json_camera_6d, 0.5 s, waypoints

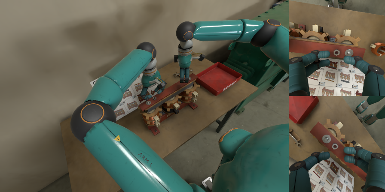R 204 -96 677, 20 64 74, -17 77 -62, 31, tips 0 -24 130, 12 23 130, -12 24 130. L 47 -5 641, 18 64 75, -80 54 -27, 30, tips 0 24 130, 12 -23 131, -12 -23 131. Base. Camera 755, -16 -62 -77
{"right": {"position": [0.204, -0.096, 0.677], "rotation": [0.966, 0.004, -0.258, -0.168, 0.770, -0.616], "gripper": 0.031, "thumb": [0.000, -0.024, 0.130], "index": [0.012, 0.023, 0.130], "middle": [-0.012, 0.024, 0.130]}, "left": {"position": [0.047, -0.005, 0.641], "rotation": [0.572, 0.550, -0.608, -0.801, 0.535, -0.269], "gripper": 0.030, "thumb": [0.000, 0.024, 0.130], "index": [0.012, -0.023, 0.131], "middle": [-0.012, -0.023, 0.131]}, "base": [0.000, 0.000, 0.000]}

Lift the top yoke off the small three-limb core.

{"right": {"position": [0.204, -0.097, 0.676], "rotation": [0.966, 0.005, -0.257, -0.168, 0.770, -0.615], "gripper": 0.031, "thumb": [0.000, -0.024, 0.130], "index": [0.012, 0.023, 0.131], "middle": [-0.012, 0.024, 0.130]}, "left": {"position": [0.048, -0.009, 0.637], "rotation": [-0.225, 0.751, -0.621, -0.959, -0.057, 0.279], "gripper": 0.030, "thumb": [0.000, 0.024, 0.130], "index": [0.012, -0.023, 0.130], "middle": [-0.012, -0.023, 0.131]}, "base": [0.000, 0.000, 0.000]}
